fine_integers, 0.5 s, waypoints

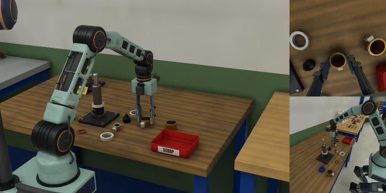R 570 -72 38, -1 -1 -100, -2 -100 1, 49. Base. Camera -904 -821 818, 82 42 -38, 44 -90 -4
56988,-7218,3753,31330,-364,-86,4910,0,0,0

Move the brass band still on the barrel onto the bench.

56986,-7226,3690,31359,-348,13,6530,7,-26,-1
